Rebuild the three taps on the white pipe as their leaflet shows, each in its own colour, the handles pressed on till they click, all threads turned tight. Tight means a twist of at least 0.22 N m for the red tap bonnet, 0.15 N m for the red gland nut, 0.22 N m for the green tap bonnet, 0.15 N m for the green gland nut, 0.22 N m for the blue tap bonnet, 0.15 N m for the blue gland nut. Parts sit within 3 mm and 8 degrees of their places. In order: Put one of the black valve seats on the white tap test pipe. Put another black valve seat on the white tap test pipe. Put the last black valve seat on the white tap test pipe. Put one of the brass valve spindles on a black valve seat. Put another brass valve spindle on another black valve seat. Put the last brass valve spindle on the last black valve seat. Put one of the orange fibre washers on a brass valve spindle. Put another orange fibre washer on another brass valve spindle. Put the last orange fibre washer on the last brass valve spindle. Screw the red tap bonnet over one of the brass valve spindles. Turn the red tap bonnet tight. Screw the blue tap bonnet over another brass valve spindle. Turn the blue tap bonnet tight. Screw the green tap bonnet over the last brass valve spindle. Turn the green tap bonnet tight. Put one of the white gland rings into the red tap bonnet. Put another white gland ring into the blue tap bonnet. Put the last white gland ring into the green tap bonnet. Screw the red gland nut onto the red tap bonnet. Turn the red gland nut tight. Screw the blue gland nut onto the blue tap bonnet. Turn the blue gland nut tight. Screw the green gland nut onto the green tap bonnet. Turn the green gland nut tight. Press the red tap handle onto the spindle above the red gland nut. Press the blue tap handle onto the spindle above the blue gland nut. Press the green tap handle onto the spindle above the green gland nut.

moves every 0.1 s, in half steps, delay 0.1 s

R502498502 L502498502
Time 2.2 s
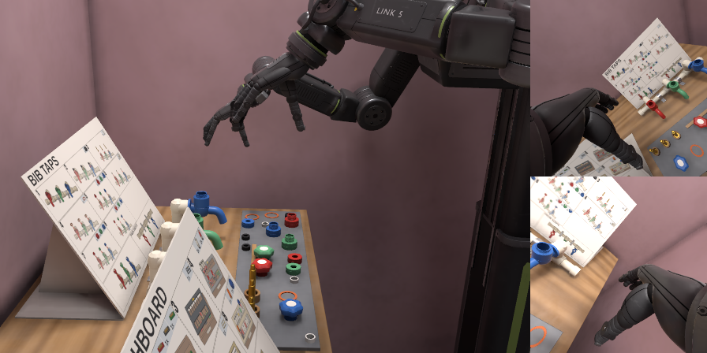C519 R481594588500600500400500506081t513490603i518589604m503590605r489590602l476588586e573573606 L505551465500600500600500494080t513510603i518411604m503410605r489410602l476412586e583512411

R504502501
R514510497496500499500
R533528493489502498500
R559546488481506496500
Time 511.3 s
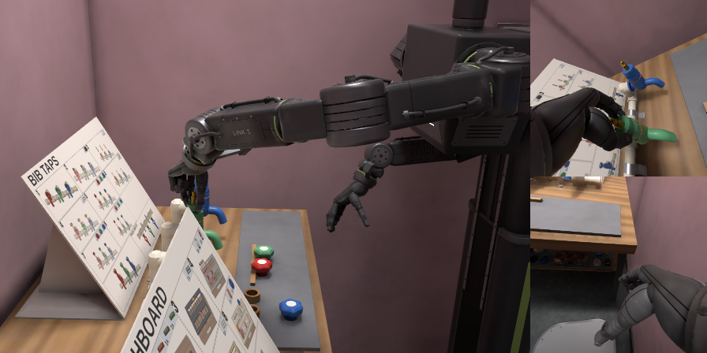C519 R560646582508584447412531536081t513490603i518589604m503590605r489590602l476588586e651587598 L469605513500600500556500417027t512482605i519442606m506443606r492466549l482465544e536542448

L504498499500392500500t500504500i500496500m500496500e494454511
L504498501502380500500t500502499
L500496502500368502500i500498499m500497499
L498494500501360504500t501497500i500502499m500502499r500501504l500501503e472508563
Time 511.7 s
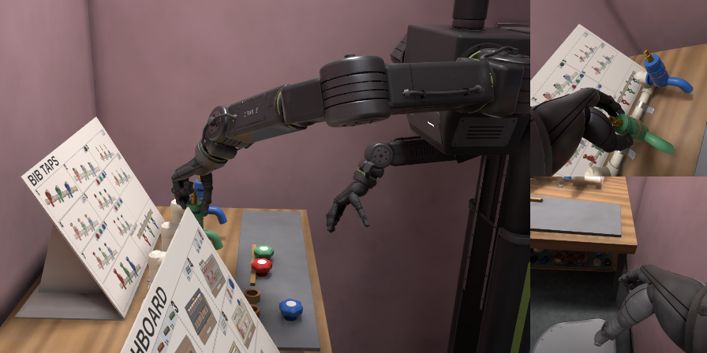C519 R560647582508584447412531536081t513490603i518589604m503590605r489590602l476588586e651587598 L469606513502600499591498458034t512485604i520438606m506439606r492466549l482465544e535535450

L498496500499354504500t501495501i500505500m500506500r500500506l500502506e466508584
L500496502499352504500i500504500m500505500r500500506e466484615
L504498501496384503500t500495500i500504500m500505500e472478605
L504496501496428503500t501500500i500505500
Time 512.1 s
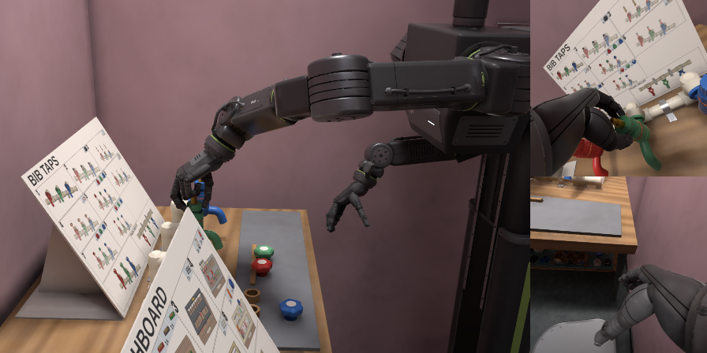C519 R560646582508584447412531536081t513490603i518589604m503590605r489590602l476588586e651587598 L469606513501600501594498535028t512483605i520442605m506443606r492466554l482467549e531535461

Lt501496499i500501500
Lt502489498i500503499m499505498r500500499l501500499
Lt503482495i499506498m499508496r500500497l501500498
Lt503480495i499508498m499510496
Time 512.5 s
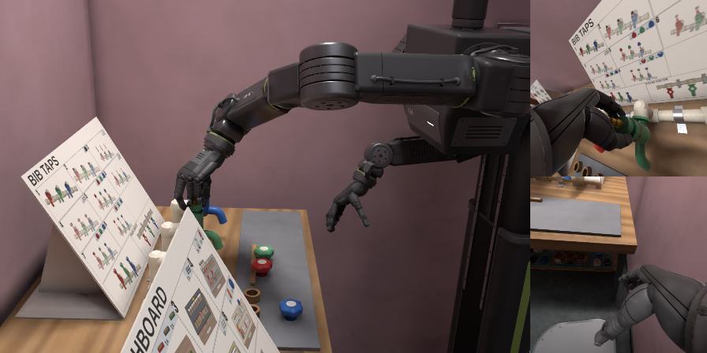C519 R560646582508584447412531536081t513490603i518589604m503590605r489590602l476588586e651587598 L469605513500600500578500562026t512482605i520443605m506443606r492466555l482467550e529533470

Li499509498l501500498
L500496500500516500500r500500498l501500498
L500496500500544500500r500500498
L502496500500554500500r500500498l500500498e509484462
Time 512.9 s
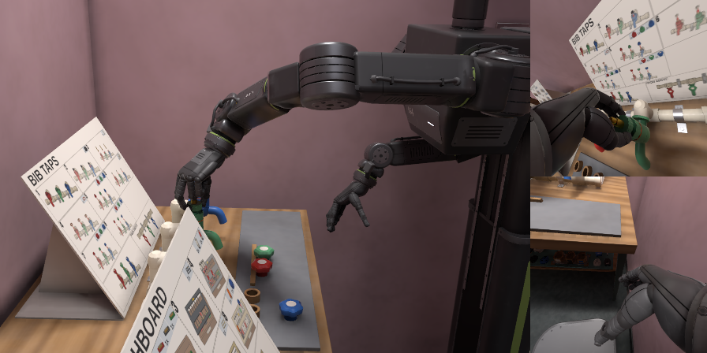C519 R560646582508584447412531536081t513490603i518589604m503590605r489590602l476588586e651587598 L469605513500600500579500561024t512480604i520443605m505444605r492466553l483467548e529533470

L502496500500542500500
Lt501484496i499507498m500507497r500500498l500500498
Lt500486496i499506498m500506498r500500498
Lt499486497r500500498l500499498
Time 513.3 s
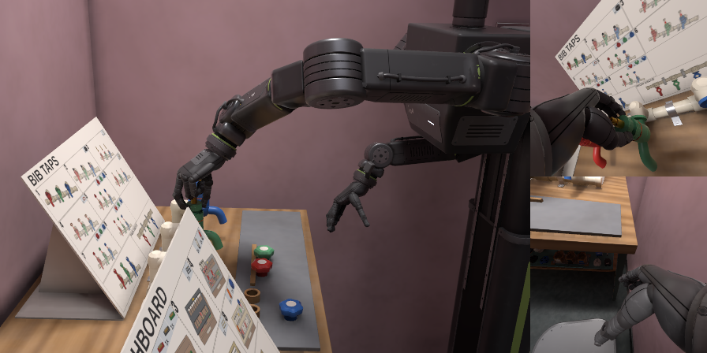C519 R560646582508584447412531536081t513490603i518589604m503590605r489590602l476588586e651587598 L469605513500600500591500541023t514480605i520443605m505445605r492467550l482467546e530531465

Lr500499498
L502498500500508500500
L502498500500546500500
L502498500500584500500
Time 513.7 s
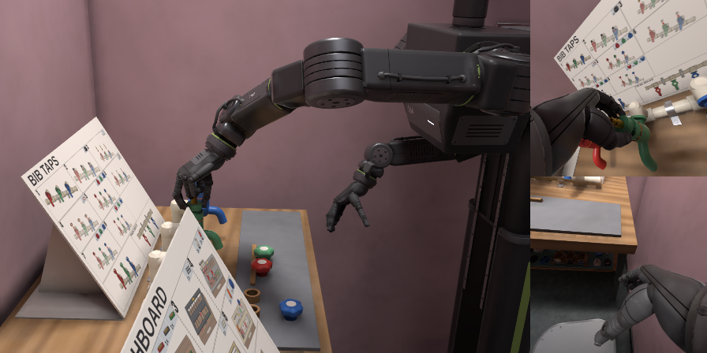C519 R560646582508584447412531536081t513490603i518589604m503590605r489590602l476588586e651587598 L469605513500600500592500539024t513480605i520443605m505444605r492466548l482466544e530531464

L502496500500580502500e518490447
Lt500484496i499507498m501507497r499499499l500499499
Lt500483495i498508498m500508497
Lt500481495i498509498
